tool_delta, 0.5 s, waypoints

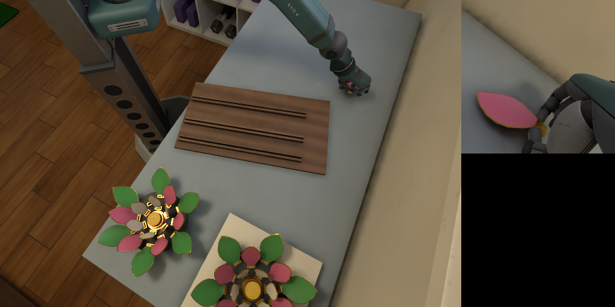R 399 697 524, 10 99 11, 89 -4 -45, 1, tips 18 34 106, 19 57 107, 6 44 68. Base. Camera 710, -4 92 39, 100 4 0

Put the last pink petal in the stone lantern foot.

R502501487500500500499t500504498i501494498m500500496 B500500500
